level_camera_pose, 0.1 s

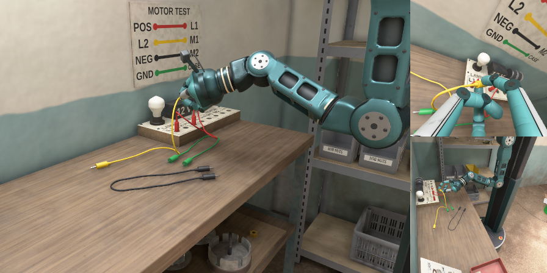R -57 209 877, -57 41 71, 77 -3 64, 21, tips 0 29 105, 13 7 150, -11 6 149. Base. Camera 359, 0 34 94, 100 -1 0
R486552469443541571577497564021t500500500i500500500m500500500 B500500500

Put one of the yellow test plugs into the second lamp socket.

R487552471445545570581511557006i481489488m517490488
